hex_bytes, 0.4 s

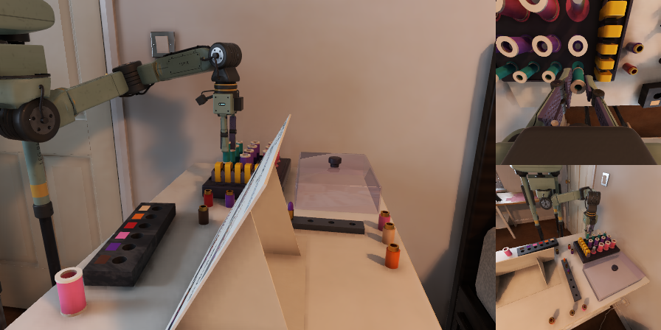R -62 246 1046, -1 100 0, -20 0 -98, 22. Base. Camera 377, 0 28 96, 100 1 0

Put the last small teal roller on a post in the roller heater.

801800977800800800E61800800800
